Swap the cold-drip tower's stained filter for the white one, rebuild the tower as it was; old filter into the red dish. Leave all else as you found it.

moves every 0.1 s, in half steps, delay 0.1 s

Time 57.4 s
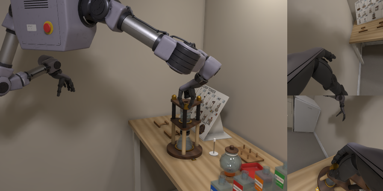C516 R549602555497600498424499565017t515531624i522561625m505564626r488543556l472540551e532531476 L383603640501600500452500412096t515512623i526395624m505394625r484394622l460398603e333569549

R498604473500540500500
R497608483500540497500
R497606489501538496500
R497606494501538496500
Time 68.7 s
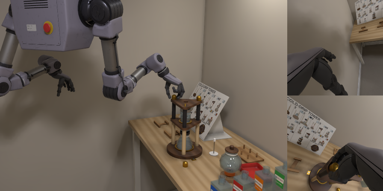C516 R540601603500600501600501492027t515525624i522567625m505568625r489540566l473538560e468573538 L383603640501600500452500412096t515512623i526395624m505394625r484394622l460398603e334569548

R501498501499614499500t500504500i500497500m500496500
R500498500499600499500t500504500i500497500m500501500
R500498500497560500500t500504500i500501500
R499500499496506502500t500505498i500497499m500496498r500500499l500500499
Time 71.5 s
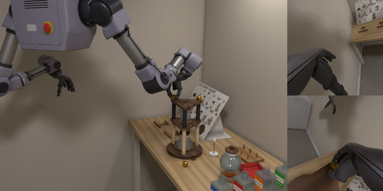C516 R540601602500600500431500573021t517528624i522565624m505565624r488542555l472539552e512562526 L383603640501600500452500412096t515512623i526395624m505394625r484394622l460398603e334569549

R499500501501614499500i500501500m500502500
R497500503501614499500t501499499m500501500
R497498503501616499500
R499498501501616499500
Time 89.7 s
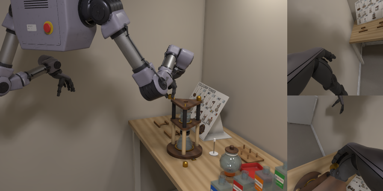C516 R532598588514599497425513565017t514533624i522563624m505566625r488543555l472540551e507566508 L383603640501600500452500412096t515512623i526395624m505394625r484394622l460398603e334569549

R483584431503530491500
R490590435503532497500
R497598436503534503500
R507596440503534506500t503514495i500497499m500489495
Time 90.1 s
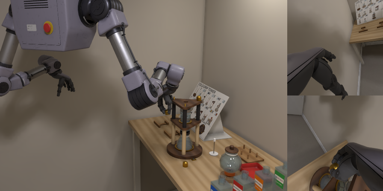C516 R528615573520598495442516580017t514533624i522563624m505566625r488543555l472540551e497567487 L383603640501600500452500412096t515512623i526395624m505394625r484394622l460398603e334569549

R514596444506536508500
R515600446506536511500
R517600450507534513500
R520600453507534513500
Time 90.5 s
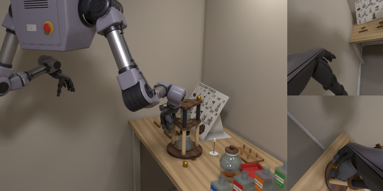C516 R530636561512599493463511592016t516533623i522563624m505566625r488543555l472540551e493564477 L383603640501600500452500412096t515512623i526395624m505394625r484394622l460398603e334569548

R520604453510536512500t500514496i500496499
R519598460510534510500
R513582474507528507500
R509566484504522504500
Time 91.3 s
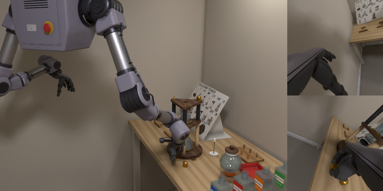C516 R534668550500600500500500600017t516533624i522563624m505566625r488543555l472540551e491568484 L383603640501600500452500412096t515512623i526395624m505394625r484394622l460398603e334569548

R500518500t500504499i500499500m500497499
Rt500499500i500501500m500501500
hold
Ri500501500m500501500
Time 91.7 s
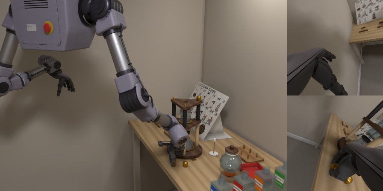C516 R534672550500600500504500600018t516531624i522564625m505567625r488543555l472540551e490569487 L383603640501600500452500412096t515512623i526395624m505394625r484394622l460398603e334569548

Rt500499500i500501500m500501500
Rt500497500i500503500m500503500
Rt500492500i501506500m500505500r500499503l500499502
Rt499493500r500498506l500499504
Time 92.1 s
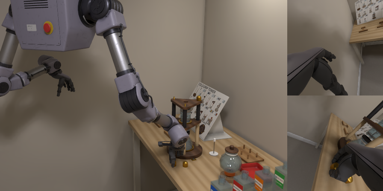C516 R534672550500600500504500600022t516530624i522565625m505569625r488543555l472540551e490569487 L383603640501600500452500412096t515512623i526395624m505394625r484394622l460398603e334569548

Rm500501500r500497507l500499505
R500498500500502500500t499498500i500502500r500499506l500499505
R500490500500508500500t500498500m500500501r500500504l500499504
R500480500500514500500m500501500r500500503l500499503
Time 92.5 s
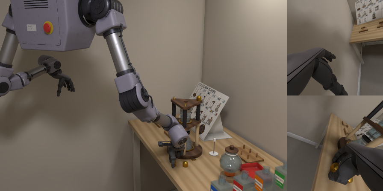C516 R534672550500600500504500600033t515523624i523571625m505572625r489540563l473539556e490569487 L383603640501600500452500412096t515512623i526395624m505394625r484394622l460398603e334569548

R500468500500522500500i500501500r500500502
R500458500500530500500i500501501
R503448500500536500500l500500501
R506442500500538500500
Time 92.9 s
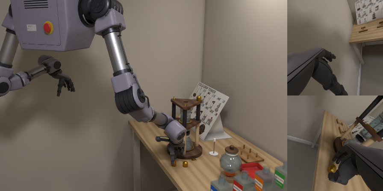C516 R534666550499600500519500598036t515522624i523572625m505573625r489540566l473538559e486568481 L383603640501600500452500412096t515512623i526395624m505394625r484394622l460398603e334569548

R511434500500538497500
R513430498500538497500
R518424498501540499500
R524420498500542500500
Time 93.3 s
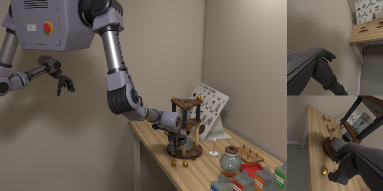C516 R536652550500600500545500590036t515522624i523573626m505573625r489540566l473538560e480566473 L383603640501600500452500412096t515512623i526395624m505394625r484394622l460398603e334569548

R528416499499542499500
R531414502499540499500
R534414505500540500500
R537414507500540500500
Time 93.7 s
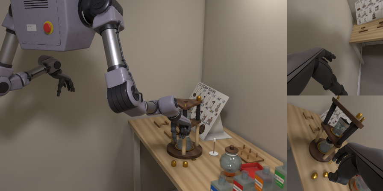C516 R541635550501600499568500573036t515522624i523572626m505573625r489540566l473538560e482562467 L383603640501600500452500412096t515512623i526395624m505394625r484394622l460398603e334569549

R536416512500540500500
R536416517499538499500
R536418523500538500500
R536422529500540500500
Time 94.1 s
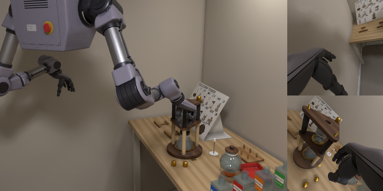C516 R549618552500600499586500551036t515522624i523572626m505573625r489540566l473538560e490559467 L383603640501600500452500412096t515512623i526395624m505394625r484394622l460398603e334569548

R535428536500540500500
R534432543500540500500
R531440549500538500500
R530444550500538500500
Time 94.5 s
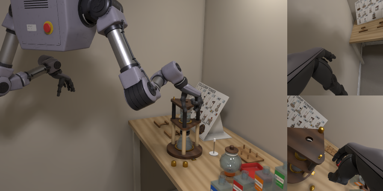C516 R556602558500600500597500525036t515522624i523572626m505573625r489540566l473538560e496564478 L383603640501600500452500412096t515512623i526395624m505394625r484394622l460398603e334569548

R527452553500538500500
R527458556501538501500
R524464562501540501500
R524470562500540500500
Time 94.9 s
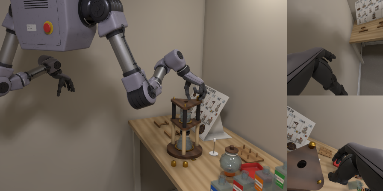C516 R562592569500600501600500497036t515522624i523572626m505573625r489540566l473538560e497570502 L383603640501600500452500412096t515512623i526395624m505394625r484394622l460398603e334569548

R521478559499538499500
R521484556499538499500
R520494555500538500500
R520502552500540500500
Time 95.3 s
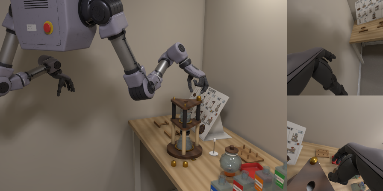C516 R567587581500600501595501470036t515522624i523572626m505573625r489540566l473538560e497570528 L383603640501600500452501412096t515512623i526395624m505394625r484394622l460398603e334569548

R518510545499540499500
R517516541499538499500
R515524536499538499500
R512530531500536500500
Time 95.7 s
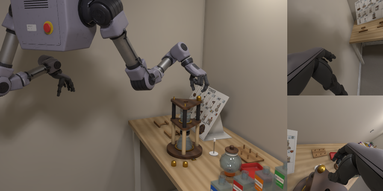C516 R571588591500600501583500444036t515522624i523572626m505573625r489540566l473538560e499564545 L383603640501600500452501412096t515512623i526395624m505394625r484394622l460398603e334569548

R508532518500530500500
R503532508500524500500
R501532501500520500500
R501530501500518500500t500501500i500496499m500498500
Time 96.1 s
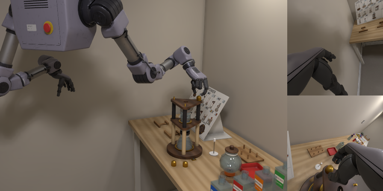C516 R573594595500600500568500427036t515522624i523572626m505573625r489540566l473538560e501558554 L383603640501600500452500412096t515512623i526395624m505394625r484394622l460398603e334569548

R500526500500516500500t500505500i499494499m500495500
R500522500500514500500t500508500m500492500
R500514500t500509500i500496500
Rt500503500i500497500m500495500
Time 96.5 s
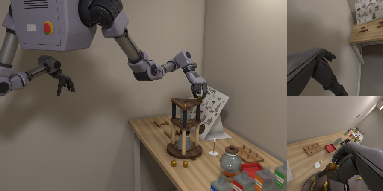C516 R573600595500600500559500419027t515526624i522567625m505568625r489540566l473538560e501556556 L383603640501600500452500412096t515512623i526395624m505394625r484394622l460398603e334569548

R500500500500500500500t500498500i500497500m500496500
Rt500501500i500501500m500499500
Rt501514497i500496499m500495498r500500498l500500498
Rt502525492i499490497m500490495r500500497
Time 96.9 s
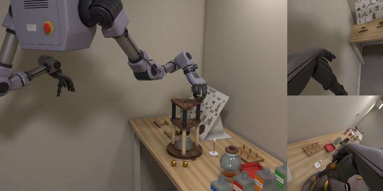C516 R573601595500600500558500419022t515527624i522565625m505564626r489540566l473538560e502556556 L383603640501600500452500412096t515512623i526395624m505394625r484394622l460398603e334569548

R500500500500490500500t502520493i499491497l500500497
R500500500500452500500t502517494m500491496r500500497
R500500500500412500500t502518494i499491497m500490496r500500497l500500498
R501500499500390500500t502518494l500500498
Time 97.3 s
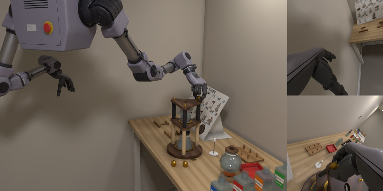C516 R573601596500600500568500427018t515531624i522565625m505564625r489540563l473538557e500559554 L383603640501600500452500412096t515512623i526395624m505394625r484394622l460398603e334569548

R501500499500388500500t501520493i499490497m500489496r500500497l500500498
R501500499501386499500t501524491i499489497m500489495l500500498
R501500499501386499500t501527489i499488496m500487494r500501497l500501498
R501500499501386501500i499488496l500501498
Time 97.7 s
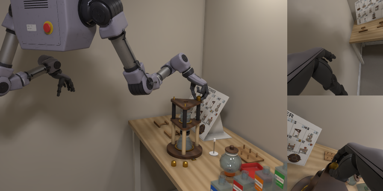C516 R572601595500600500600500497017t516531624i522564624m505563625r489540559l473538554e496569534 L383603640501600500452500412096t515512623i526395624m505394625r484394622l460398603e334569549

R501500499501388501500r500501498l500501498
R503500500501388501500t502527489r500501499l500501498
R503500500501388501500
R503500500501386501500
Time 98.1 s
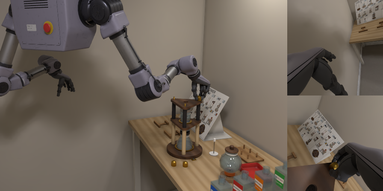C516 R572601595500600499571500570017t515531624i522564624m505563624r488541557l472539552e506567514 L383603640501600500452500412096t515512623i526395624m505394625r484394622l460398603e333569549

R503500500500386503500r500501499l500501500
R503500500500386503500
R503500500500388503500
R503500500500388503500
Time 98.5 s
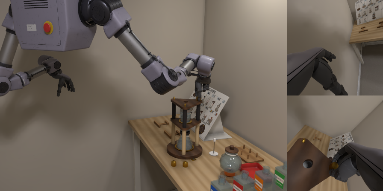C516 R573601595501600499498501600017t516531624i522564624m505563624r488543556l472540551e521557511 L383603640501600500452500412096t515512623i526395624m505394625r484394622l460398603e334569548

R504500501500390503500
R501500501500400503500
R501500501499410501500
R499500501499428501500
